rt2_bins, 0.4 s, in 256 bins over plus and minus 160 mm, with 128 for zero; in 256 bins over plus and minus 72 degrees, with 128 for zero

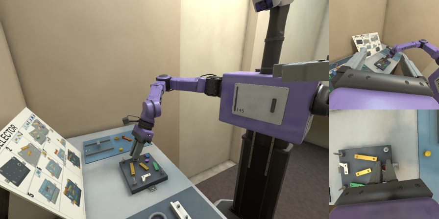R 555 -295 45, 45 -4 -89, -10 -100 0, 15. L 446 145 402, 39 -92 -9, -92 -39 -3, 94. Base. Camera 822 230 429, -61 -73 -31, -76 65 -2

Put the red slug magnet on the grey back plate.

0 128 128 123 128 128 128 255 128 128 128 128 128 128 0 128 128 128
